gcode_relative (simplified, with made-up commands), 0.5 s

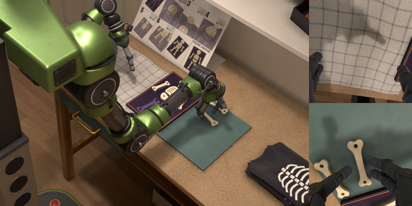R 643 -263 842, 0 0 -100, -96 29 0, 32, tips 0 -24 145, 12 25 147, -12 24 147. L 540 139 913, -1 0 -100, 9 -100 0, 126, tips 0 75 145, 12 -74 147, -12 -74 147. Base. Camera -484 -903 2248, 53 43 -73, 69 -72 7

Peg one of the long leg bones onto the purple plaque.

T1 G91 G1 X-0.6 Y0.3 Z-10.1 A0.0 B0.0 C0.0 S24.0
T1 M100 (thumb) 0.0 8.4 -1.4
T1 M100 (index) 0.0 -8.2 -1.4
T1 M100 (middle) 0.0 -6.8 -1.4
